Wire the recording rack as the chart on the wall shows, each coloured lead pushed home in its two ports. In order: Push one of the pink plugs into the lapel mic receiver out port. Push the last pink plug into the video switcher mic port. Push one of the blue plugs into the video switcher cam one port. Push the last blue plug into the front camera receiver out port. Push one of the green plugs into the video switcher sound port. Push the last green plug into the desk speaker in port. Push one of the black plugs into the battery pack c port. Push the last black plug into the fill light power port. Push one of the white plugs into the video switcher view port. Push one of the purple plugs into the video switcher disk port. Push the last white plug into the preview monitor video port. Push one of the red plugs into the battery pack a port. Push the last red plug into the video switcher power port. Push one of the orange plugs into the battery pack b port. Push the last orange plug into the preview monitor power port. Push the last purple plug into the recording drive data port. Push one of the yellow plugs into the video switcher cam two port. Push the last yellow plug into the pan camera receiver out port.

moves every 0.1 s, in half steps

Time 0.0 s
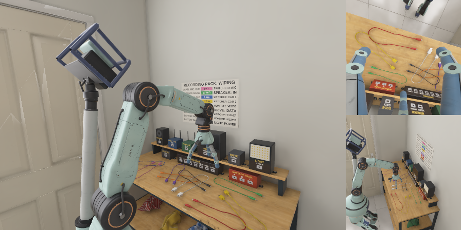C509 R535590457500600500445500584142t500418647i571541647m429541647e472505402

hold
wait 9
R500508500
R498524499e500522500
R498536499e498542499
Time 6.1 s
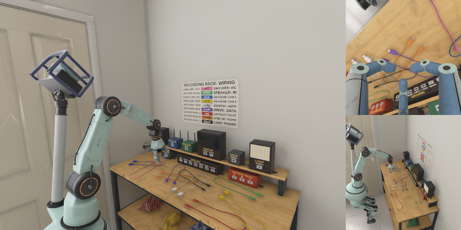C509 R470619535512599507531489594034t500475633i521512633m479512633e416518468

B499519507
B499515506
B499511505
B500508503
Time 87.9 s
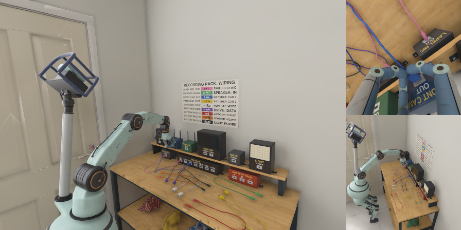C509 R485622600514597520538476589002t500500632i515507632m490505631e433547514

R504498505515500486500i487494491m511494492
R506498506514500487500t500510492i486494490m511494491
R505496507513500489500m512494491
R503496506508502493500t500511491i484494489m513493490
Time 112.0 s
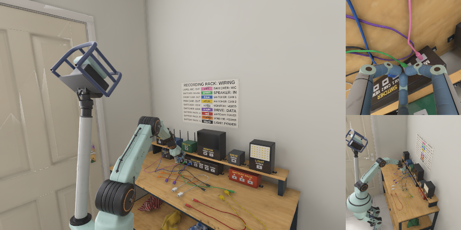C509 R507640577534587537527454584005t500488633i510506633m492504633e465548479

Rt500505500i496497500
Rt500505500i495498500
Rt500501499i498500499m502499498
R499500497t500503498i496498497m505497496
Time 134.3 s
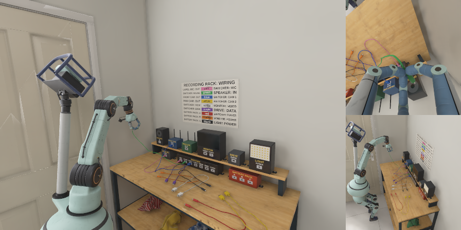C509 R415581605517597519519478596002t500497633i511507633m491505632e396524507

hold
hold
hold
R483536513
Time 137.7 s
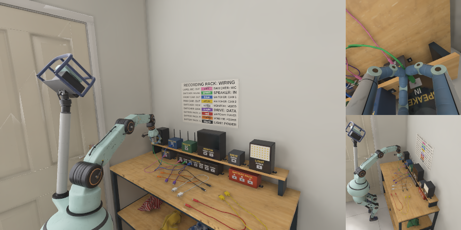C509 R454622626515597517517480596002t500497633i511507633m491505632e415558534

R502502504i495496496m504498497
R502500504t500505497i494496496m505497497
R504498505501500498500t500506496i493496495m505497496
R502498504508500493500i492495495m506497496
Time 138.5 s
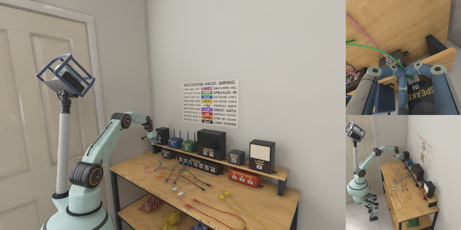C509 R455621628529590531513464592001t500497633i511506633m491504631e412548528

R505498503517500487500t500509493m509495493
R502498501509500492500i488493491m510495493
Rt500510493i487493490m511495492
Rm511494491
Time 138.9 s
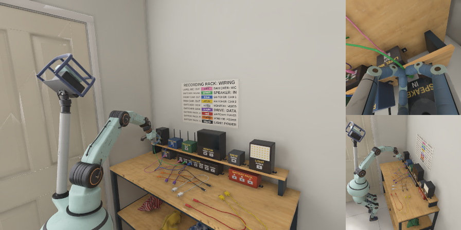C509 R455621628533587537511458590001t500497632i511506633m491504631e410543525

Rt500511492i486492489m512494491
R502500504i485492488m512494490
R504500505t500511491m513493489
R506500506t500512491i484491487m514493489
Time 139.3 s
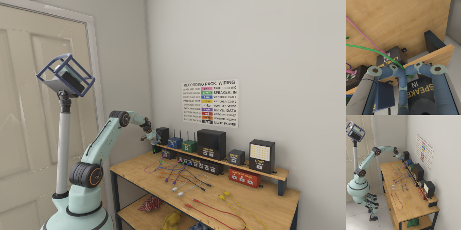C509 R455621628533587537511458590001t500497632i511506633m492504631e410544525

R508502507t500512490i483491486m514493488
R510502510t500513490m515492488
R514500512i482490485m515492487
R513500514
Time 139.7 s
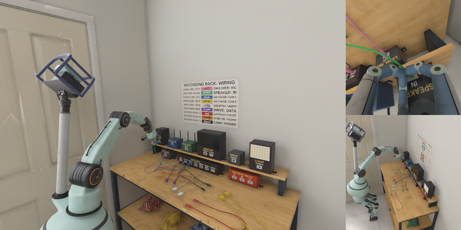C509 R456621629533587536511458590001t500497632i511506633m492504631e411545526

R510502510
hold
hold
R503500502
R501500498t500505494i488494490m509496492
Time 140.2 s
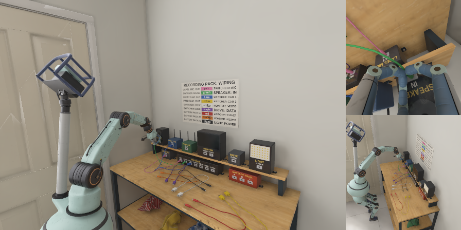C509 R456621629533587537511458590000t500497632i511506633m492504631e411545526

R499500497t500490499i500501496m497503498
R498500496t500480500i509506499m488508501
R497498494t500480502i511508500m487509502
R496496495t500483502i511507502
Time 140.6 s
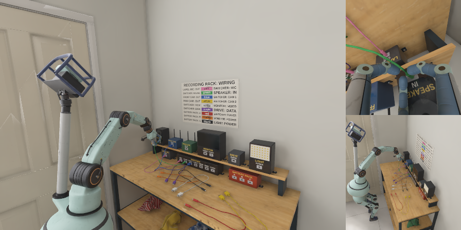C509 R456621628533587537511458590023t500480632i517510631m483510631e411544525

R496492495t500494500i505503501
R492486493
R487476490t500501500
R479466488
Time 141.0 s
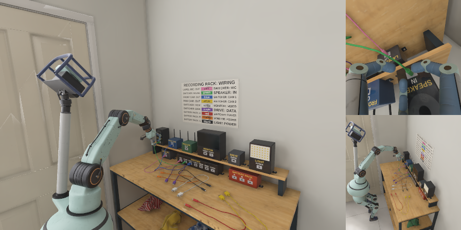C509 R454618627533587537511458590035t500474632i522513632m478512632e409541523

R464458486
R452454487
R449458489
R457468491
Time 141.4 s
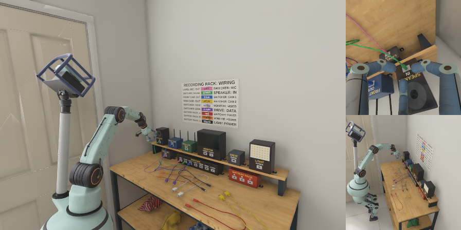C509 R445608624533587537511458590035t500475633i522513632m478512632e405535518

R474482497
hold
R500500500
hold
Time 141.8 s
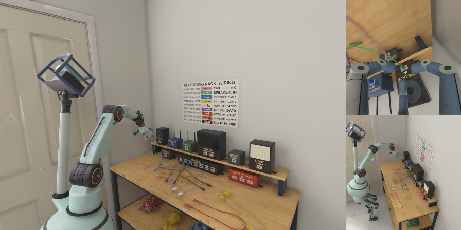C509 R442606624533587537511458590035t500475633i522513632m478512632e403534517

R501502494
R506508462499504502500
R514516423498508503500
R525520395495514504500
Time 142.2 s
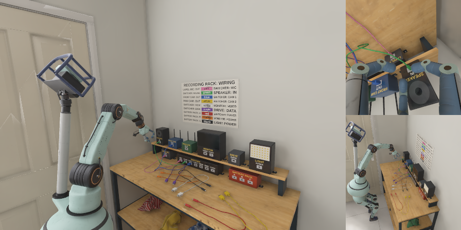C509 R443608615533587535514458590035t500475633i522513632m478512632e404529511

R533524385492520507500
R542526386490526510500
R552526392489530512500
R566526397488532514500
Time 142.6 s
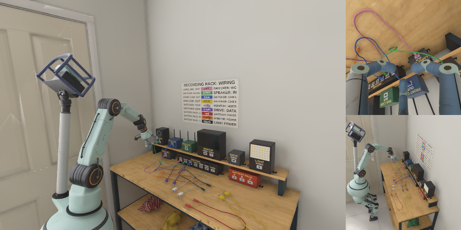C509 R452614590533591524533465588035t500475633i522513632m478512632e406522499

R574526402489534515500
R582526409491534516500
R589524413491534516500
R594524420491534516500
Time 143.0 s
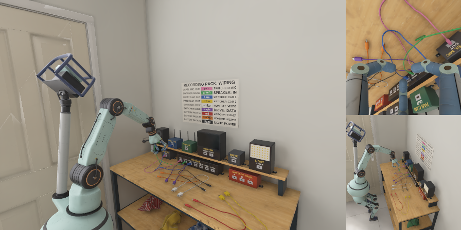C509 R470619569526596510558476578035t500475633i522513632m478512632e412522496

R599526427493536517500
R607530434495536518500
R607532441496534516500
R614532450498532515500
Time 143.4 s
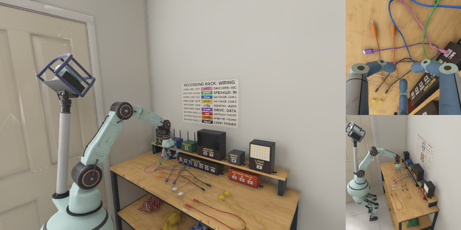C509 R492626553514599501579488560035t500475633i522513632m478512632e426529498

R615534460499530513500
R617538472500528512500
R616542483500524512500
R603548489502518508500
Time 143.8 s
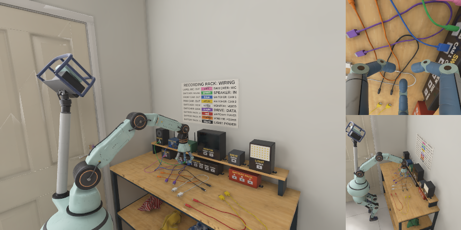C509 R517634546502600499591498542035t500475633i522513632m478512632e446547501

R586552491501514505500
R554548494
R529542498501502498500
R511524501
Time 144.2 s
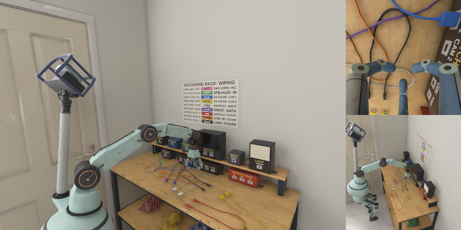C509 R530645545499600500593501536035t500475633i522513632m478513632e457564502

hold
R500500500
hold
R497504501
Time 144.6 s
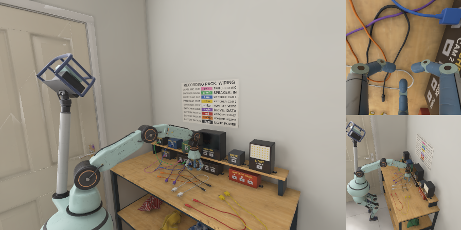C509 R531646545500600500593500536035t500475633i522513632m478512632e457565502

R481522501t500504498i496497498m505497498
R469540501t500503500i498498500m502499500
R477540501t500505498i494496497m506497497
R491534500t500499501i501501501m499500501
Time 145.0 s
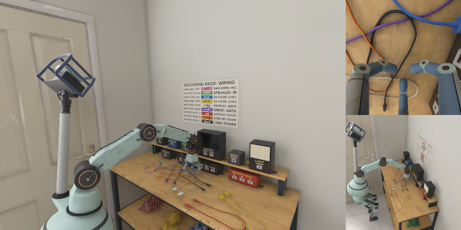C509 R526652545500600500593500536028t500478632i519511631m481511631e455562503

R500526500t500503498i495497497m506497497
R500516500t500498501i502501502m498501502
R500510500t500499501
R500506500
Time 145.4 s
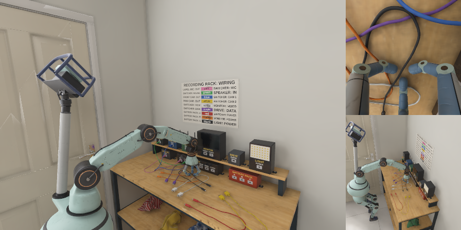C509 R526657545500600500593500536026t500478632i519510632m482510632e456564503

hold
Rm498501501
Rt500499501i501501501
hold
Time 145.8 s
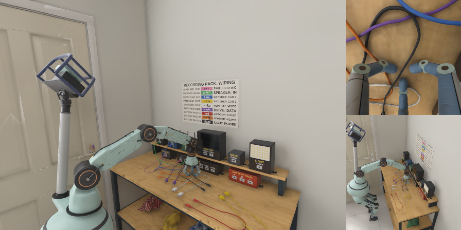C509 R526657545500600500593500536028t500478632i519511632m481511632e456564503

Rt500504501i497499501m503498501
Rt500505501i496498501
Rt500505500i496498500m504498500
Rt500504500i496497500m504498500
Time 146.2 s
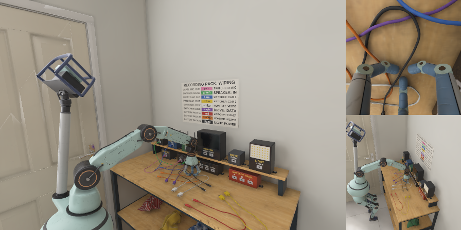C509 R526657545500600500593500536020t500483633i516509633m484509632e456564503

Rt500504500i496497500m504498500
Ri496498500m504498500
Rt500504500i496498500m504498500
Rt500504500i496498500m504498500
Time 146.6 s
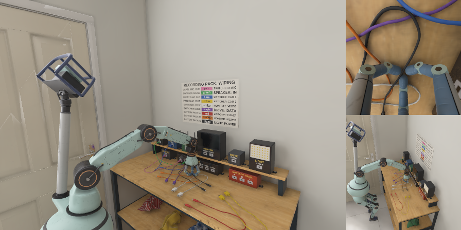C509 R526657545500600500593500536010t500487632i511506632m489507632e456564503

Rt500504500i496498500m504498500
Rt500504500i496498500m504497500
Rt500505500i496498500m504497500
Rt500505500i495497500m505497500
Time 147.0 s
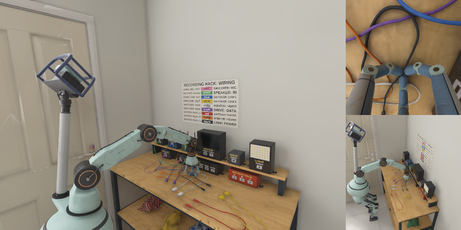C509 R526656545500600500593500536005t500491633i509505634m490506634e456564503

Rt500501499i497498499m501499499
Rt500504497i494497496m506497496
Rt500508494i490494492m510494492
Rt500510493i487493490m513492490
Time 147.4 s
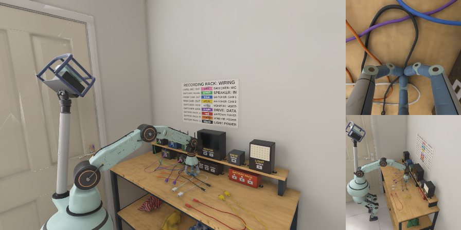C509 R526657545500600500593500536002t500492633i508505633m492505632e456564503

R500502500m512493491
R500492500
R499478502
R495458509
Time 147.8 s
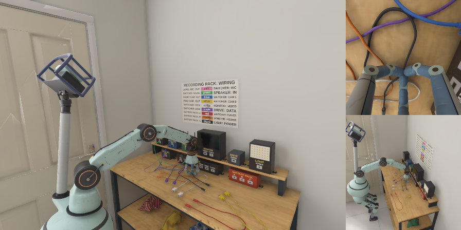C509 R526653545500600500593500536000t500492632i508505632m494504632e455563503

R491444516t500508495
R489436524
R485434531
R483432534
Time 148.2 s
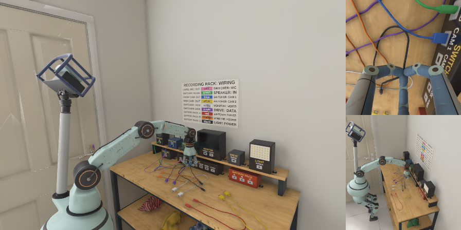C509 R523639551500600500593500536000t500493632i508505632m494504632e452558504

R482432536
R474436529
R464438523
R449450508
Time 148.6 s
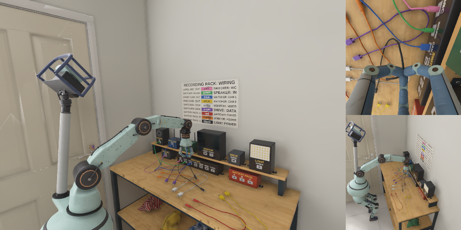C509 R517625557501600500593499536000t500493632i508505632m494504632e448554506

R435464493
R429474483
R428480477
R426484476
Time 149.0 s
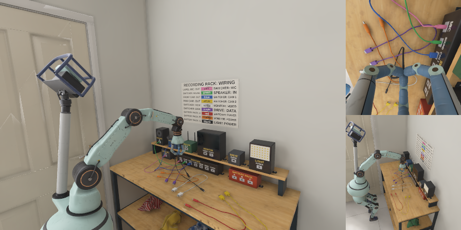C509 R501620553501600500593499536000t500493632i508505632m494504632e436538501

R426484476
R429484476
R429484476
R429484476
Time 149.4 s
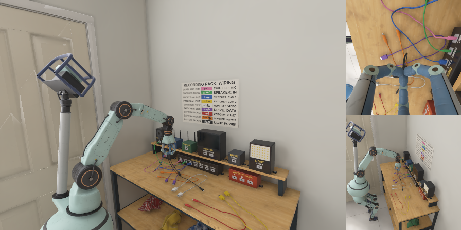C509 R485616548501600501593499536000t500493632i508504632m494504632e424526494

R427484475
R426484476
R429484476
R429484476
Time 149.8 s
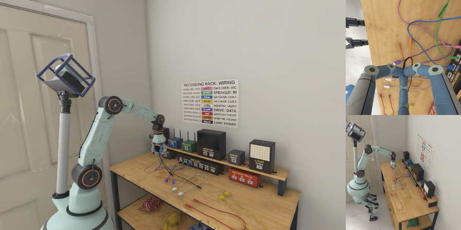C509 R469613542501600501593499536000t500493632i508504632m494504632e413518486

R428486477
R425494483
R429506492
R444528510
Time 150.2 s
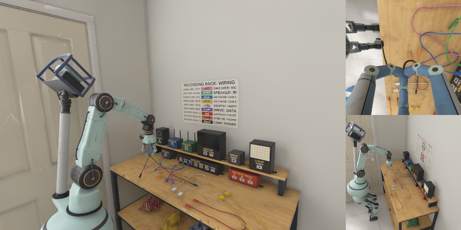C509 R453613540501600500593499536000t500493632i508505632m494504632e403513478

R462548527
R474560538
R481562542
R483562541
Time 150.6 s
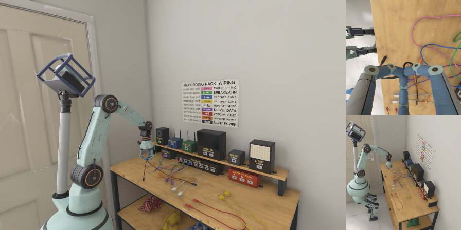C509 R447626548500600500593500536000t500493632i508504632m494504632e406516486

R483562541
R482562543
R484562544
R484560544
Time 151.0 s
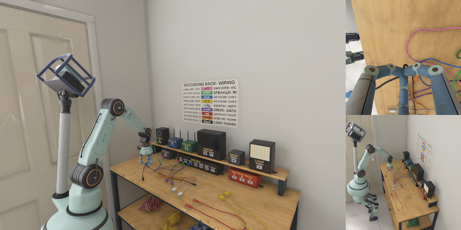C509 R444640558500600499593500536000t500493632i508504632m494504632e411522497

R481560545
R480558546
R481550545
R485540538
